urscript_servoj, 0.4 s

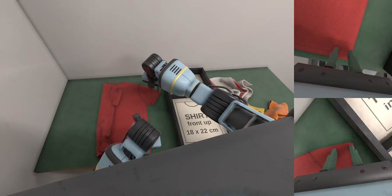R joints 68 15 -51 61 32 -88 73, 612 -197 831, 19 -16 -97, -64 -77 0, 34. L joints 29 -7 -55 106 0 -113 46, 314 -56 831, 17 -2 -99, -16 -99 -1, 27. Torso joints 484. Base. Head -15 52. Camera 129 -20 1399, 59 -16 -79, -26 -97 0
servoj([1.1834, 0.2532, -0.8982, 1.0689, 0.5574, -1.5441, 1.2663]) # right
rq_move(175) # right
servoj([0.5110, -0.1227, -0.9514, 1.8434, -0.0016, -1.9671, 0.8004]) # left
rq_move(192) # left
set_torso([0.484])
set_base([0.000, 0.000, 0.0000])
set_head([-0.2626, 0.9091])

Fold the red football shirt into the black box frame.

servoj([1.1831, 0.2605, -0.8942, 1.0296, 0.5585, -1.5046, 1.2377]) # right
servoj([0.5282, -0.1134, -0.9946, 1.8206, 0.0235, -1.9439, 0.8517]) # left
set_base([0.000, 0.000, 0.0001])
